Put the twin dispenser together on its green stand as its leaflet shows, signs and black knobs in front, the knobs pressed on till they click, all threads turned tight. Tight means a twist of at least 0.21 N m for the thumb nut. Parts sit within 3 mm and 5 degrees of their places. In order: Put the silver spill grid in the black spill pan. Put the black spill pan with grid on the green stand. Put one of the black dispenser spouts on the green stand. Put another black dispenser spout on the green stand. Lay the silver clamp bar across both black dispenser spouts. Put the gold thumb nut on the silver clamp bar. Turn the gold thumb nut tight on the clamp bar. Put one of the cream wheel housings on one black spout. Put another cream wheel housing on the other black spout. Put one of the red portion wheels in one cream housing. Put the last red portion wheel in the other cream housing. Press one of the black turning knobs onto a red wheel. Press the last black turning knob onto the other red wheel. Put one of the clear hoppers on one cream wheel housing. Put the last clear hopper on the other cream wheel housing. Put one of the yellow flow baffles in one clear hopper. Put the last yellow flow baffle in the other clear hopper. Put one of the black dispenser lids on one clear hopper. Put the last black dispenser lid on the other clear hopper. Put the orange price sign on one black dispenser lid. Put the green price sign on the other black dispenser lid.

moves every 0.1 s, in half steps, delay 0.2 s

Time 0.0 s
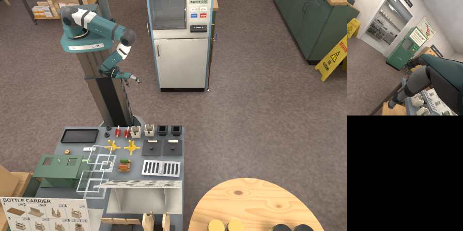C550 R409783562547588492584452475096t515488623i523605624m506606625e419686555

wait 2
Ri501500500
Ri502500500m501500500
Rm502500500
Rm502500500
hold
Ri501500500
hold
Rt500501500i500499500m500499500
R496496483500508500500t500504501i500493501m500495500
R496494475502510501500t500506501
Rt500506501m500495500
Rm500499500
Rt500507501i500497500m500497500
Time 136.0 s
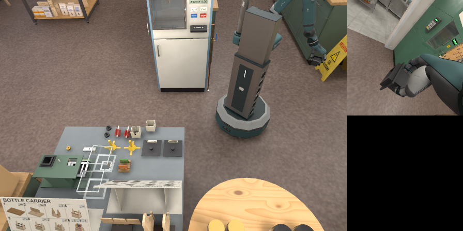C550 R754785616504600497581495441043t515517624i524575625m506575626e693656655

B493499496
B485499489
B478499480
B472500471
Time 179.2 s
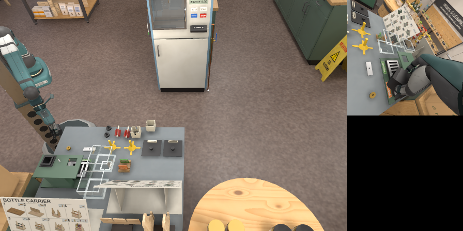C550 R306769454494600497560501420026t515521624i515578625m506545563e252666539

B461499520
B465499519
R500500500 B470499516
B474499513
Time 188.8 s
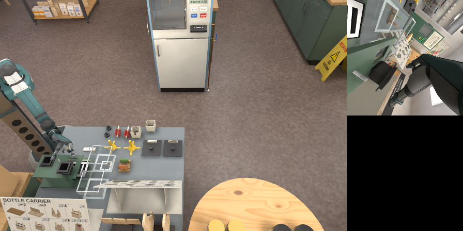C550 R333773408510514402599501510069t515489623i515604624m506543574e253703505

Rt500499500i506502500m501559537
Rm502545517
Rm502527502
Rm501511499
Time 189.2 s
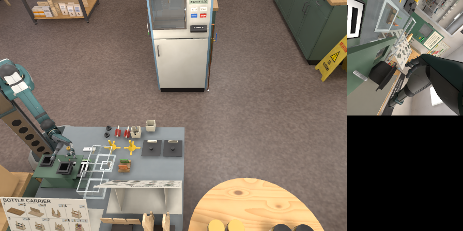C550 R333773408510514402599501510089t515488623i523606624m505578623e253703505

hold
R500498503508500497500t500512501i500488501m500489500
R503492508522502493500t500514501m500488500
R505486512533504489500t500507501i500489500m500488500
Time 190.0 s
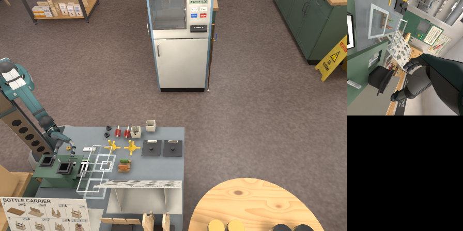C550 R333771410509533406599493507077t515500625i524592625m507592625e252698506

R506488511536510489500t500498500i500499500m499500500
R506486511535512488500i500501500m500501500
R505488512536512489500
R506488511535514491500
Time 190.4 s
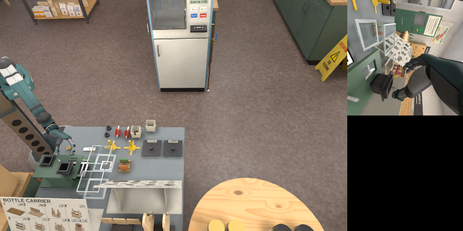C550 R334770412507555417599484497070t515505625i524590626m506590625e251695508

R506488511535514491500
R506490511535516491500
R506490511534516492500
R506490511532518491500
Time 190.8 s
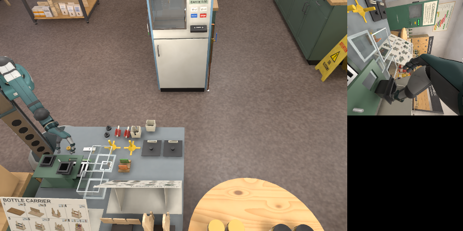C550 R335769415504574433596479483073t515503625i524591626m507591625e250693509

R505490510532518491500
R505490510534520492500
R505492510532520494500
R508492509532520494500
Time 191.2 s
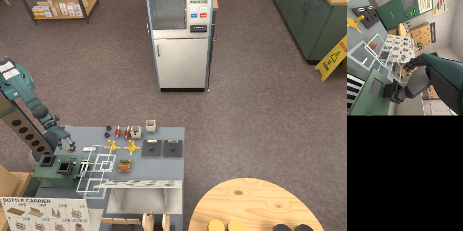C550 R336767418502588452592479466073t515503625i524591626m507591625e250693509

R506492508529522494500
R505492510529524494500
R505492510529524494500
R505492510530524497500
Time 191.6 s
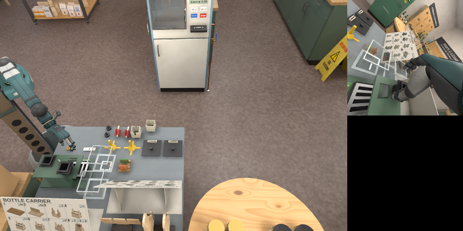C550 R338766421500596473584485449073t515503625i524591626m507591625e252696508

R505492510530524497500
R505494507523520499500
R502496504511510499500
hold
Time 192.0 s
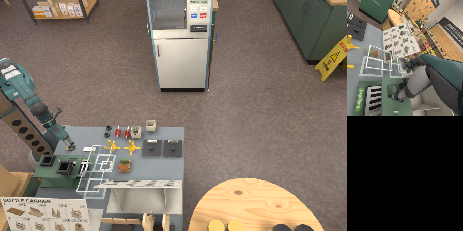C550 R338764423500600493574495432073t515503625i524591626m507591625e253701506

hold
hold
B501500498
B506500494
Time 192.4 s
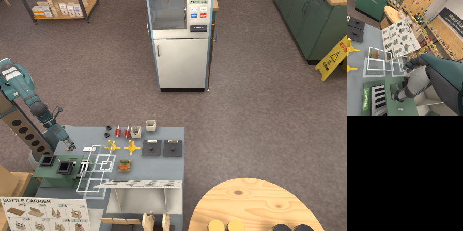C550 R339764424501600498570499429073t515503625i524591626m507591625e254703506

B514500489
B523500486
B531500484
B538500481
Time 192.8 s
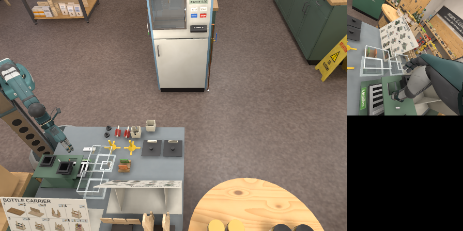C550 R336764421501600498568498427073t515503625i524591626m507591625e254703505

R500500500 B544500475
B550500469
R498500499 B556500462
B562499457
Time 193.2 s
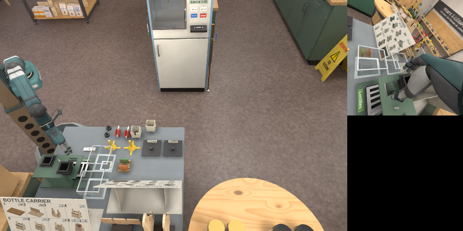C550 R337764418500600498562498421073t515503625i524591626m507591625e262703509

B566499451
B569499447
B572498443
R498500499500502500500 B574498439
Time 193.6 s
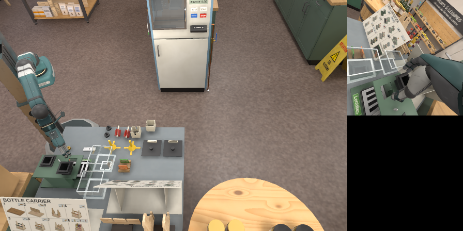C550 R338764414500600498551498414073t515503625i524591626m507591625e276703514

B575497438
B575497437
R498502499500500500500 B574497437
B573497439
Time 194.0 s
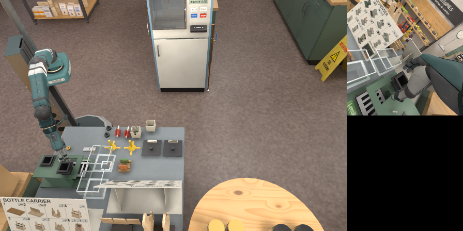C550 R338764409500600498536498407073t515503625i524591626m507591625e293703518

B571497440
B568497443
B564497447
B559498451
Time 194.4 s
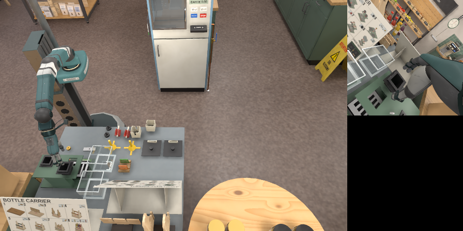C550 R335764403500600498519498402073t515503625i524591626m507591625e310703518

B553498456
B547498461
R497498500 B541499466
R500498500 B534499473
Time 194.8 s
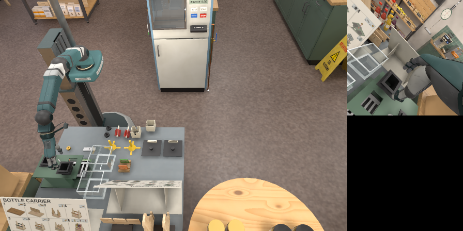C550 R333764399499600498506498400073t515503625i524591626m507591625e324703516

B526499478
R499500502 B518500484
R500500500 B510500492
hold
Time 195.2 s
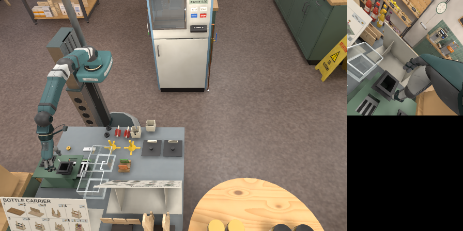C550 R330764396499600498496498400073t515503625i524591626m507591625e332703514

hold
hold
hold
hold
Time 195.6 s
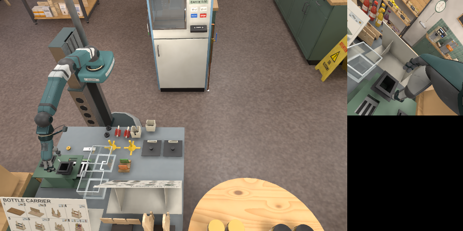C550 R330764396499600498495498400073t515503625i524591626m507591625e334703514

R513532506500498500500
R523560513
R522550511500498500500
R509518505
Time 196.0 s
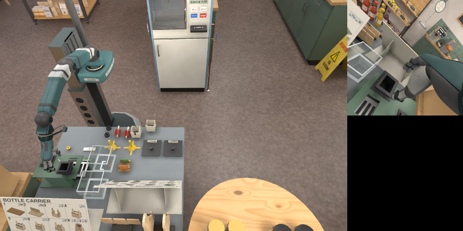C550 R331766396499600498495498400073t515503625i524591626m507591625e334702514

hold
hold
hold
hold
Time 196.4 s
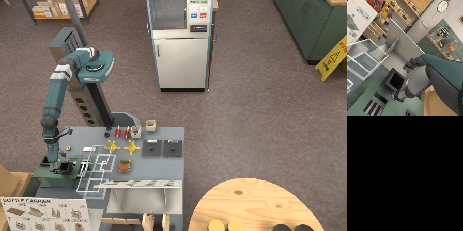C550 R334772398500600498496498400073t515503625i524591626m507591625e335702514

hold
R500500500
hold
R501500498
R503500500
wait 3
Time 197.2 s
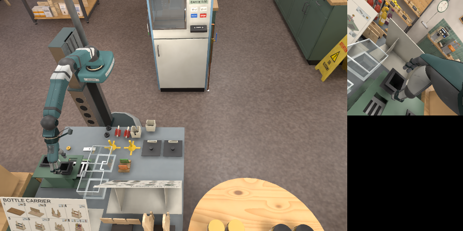C550 R334772397500600498496498400073t515503625i524591626m507591625e335702514

R500516500
R501532498498502499500
R501536498
R501526498
R500514500
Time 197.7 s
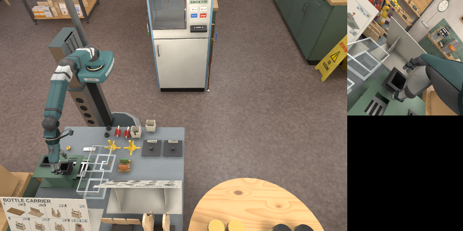C550 R334776397500600498496498400073t515503625i524591626m507591625e335703513

hold
hold
Rt500503500i500497500m500495500
hold
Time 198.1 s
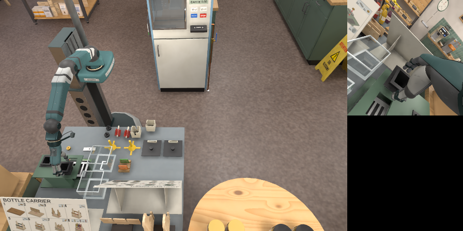C550 R334779397500600498495498400073t515503625i524591626m507591625e335705513

Ri500497500m500495500
Rt500503500i500497500m500495500
Ri500496500m500495500
Rt500503500m500499500
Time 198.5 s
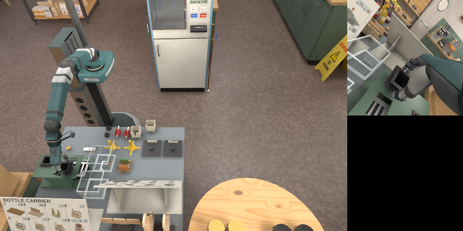C550 R334779397500600498495498400067t515505625i524588626m507586625e335705513

Rt500503500i500496500m500501500
Rt500503500i500496500
Rt500503500i500496500
Rt500503500i500495500
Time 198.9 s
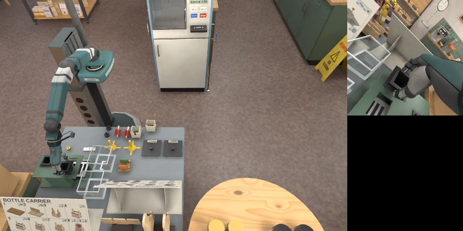C550 R334779397500600498495498400061t515508625i524583626m507584626e335705513

Rt500504500i500495500
Rt500499500i500500499
Rt500503500i500499500m500498500
Rt501507499i499497499m500496499
